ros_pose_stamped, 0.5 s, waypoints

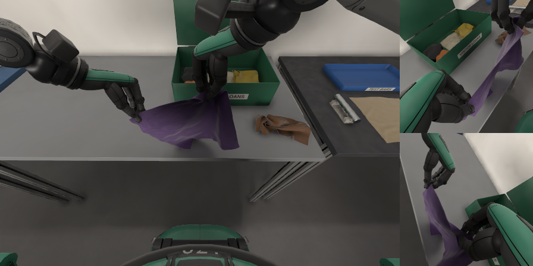R 400 -19 261, -5 0 -100, 76 64 -4, 0, tips 17 42 122, 21 58 125, 4 57 125, -13 53 121, -28 55 110. L 399 153 192, -26 -27 -93, -87 49 10, 0, tips 15 -41 125, 21 -52 126, 4 -49 126, -13 -47 122, -28 -49 110. Base. Head 0 46. Camera 139 0 474, 59 0 -81, 0 -100 0
right_pose: {position: {x: 0.3999, y: -0.0193, z: 0.2608}, orientation: {x: -0.422, y: -0.906, z: 0.011, w: 0.025}}
right_gripper: {position: 0.0002}
right_thumb: {thumb_x: 0.0167, thumb_y: 0.0418, thumb_z: 0.1222}
right_index: {index_x: 0.0210, index_y: 0.0575, index_z: 0.1250}
right_middle: {middle_x: 0.0042, middle_y: 0.0566, middle_z: 0.1246}
right_ring: {ring_x: -0.0129, ring_y: 0.0530, ring_z: 0.1212}
right_little: {little_x: -0.0278, little_y: 0.0546, little_z: 0.1096}
left_pose: {position: {x: 0.3993, y: 0.1526, z: 0.1922}, orientation: {x: 0.503, y: -0.843, z: 0.049, w: 0.183}}
left_gripper: {position: 0.0000}
left_thumb: {thumb_x: 0.0154, thumb_y: -0.0407, thumb_z: 0.1252}
left_index: {index_x: 0.0207, index_y: -0.0522, index_z: 0.1262}
left_middle: {middle_x: 0.0040, middle_y: -0.0494, middle_z: 0.1258}
left_ring: {ring_x: -0.0127, ring_y: -0.0474, ring_z: 0.1219}
left_little: {little_x: -0.0278, little_y: -0.0490, little_z: 0.1096}
base: {forward: 0.0000, left: 0.0000, turn_left: 0.000}
head: {pan: 0.001, tilt: 0.798}

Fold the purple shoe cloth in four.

right_pose: {position: {x: 0.4001, y: -0.0193, z: 0.2608}, orientation: {x: -0.422, y: -0.906, z: 0.011, w: 0.025}}
right_gripper: {position: 0.0000}
right_thumb: {thumb_x: 0.0163, thumb_y: 0.0489, thumb_z: 0.1199}
right_index: {index_x: 0.0205, index_y: 0.0505, index_z: 0.1225}
right_middle: {middle_x: 0.0043, middle_y: 0.0540, middle_z: 0.1235}
right_ring: {ring_x: -0.0129, ring_y: 0.0536, ring_z: 0.1211}
right_little: {little_x: -0.0279, little_y: 0.0550, little_z: 0.1096}
left_pose: {position: {x: 0.4022, y: 0.1679, z: 0.2525}, orientation: {x: 0.570, y: -0.819, z: -0.004, w: 0.061}}
left_thumb: {thumb_x: 0.0164, thumb_y: -0.0582, thumb_z: 0.1187}
left_index: {index_x: 0.0199, index_y: -0.0415, index_z: 0.1222}
left_middle: {middle_x: 0.0045, middle_y: -0.0440, middle_z: 0.1231}
left_little: {little_x: -0.0277, little_y: -0.0490, little_z: 0.1096}
base: {forward: -0.0002, left: 0.0001, turn_left: 0.000}
head: {pan: 0.001, tilt: 0.796}
